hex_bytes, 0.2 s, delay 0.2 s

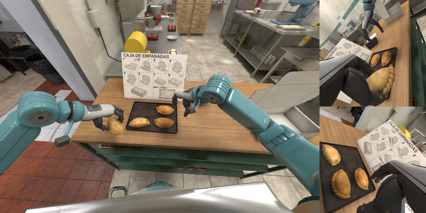R 100 408 336, -4 100 1, -50 -2 87, 71, tips 15 4 124, 21 90 126, 5 90 125. L -191 386 234, 8 99 7, -77 10 -64, 43, tips 15 -17 124, 21 -75 125, 4 -75 125. Base. Camera 558, 0 76 65, 100 0 0

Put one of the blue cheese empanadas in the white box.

8449BF85F8517E3ADC3E5800800800800800800800800800800800800800800800B60800800800800800800800800800800800800
